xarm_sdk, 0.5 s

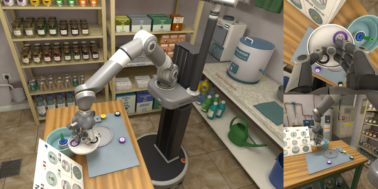R 702 169 157, 12 2 -99, 38 -92 2, 28, tips 0 -25 176, 30 21 177, 0 26 179, -30 21 177. Base. Camera 846 909 987, -44 -68 -59, -86 50 7
arm.set_servo_cartesian([701.6, 169.1, 156.6, 178.6, -6.9, 22.5])
arm.set_gripper_position(157)
arm.move_thumb(0.0, -25.1, 175.8)
arm.move_index(30.3, 21.3, 177.1)
arm.move_middle(0.0, 26.3, 178.5)
arm.move_ring(-30.3, 21.3, 177.3)
base.move(0.0, 0.0, 0.0)

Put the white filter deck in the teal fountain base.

arm.set_servo_cartesian([719.9, 148.3, 162.6, 178.5, -7.2, 1.7])
arm.set_gripper_position(73)
arm.move_thumb(0.0, -21.6, 174.8)
arm.move_index(30.3, 20.9, 177.4)
arm.move_middle(0.0, 19.2, 176.4)
arm.move_ring(-30.3, 20.8, 177.4)
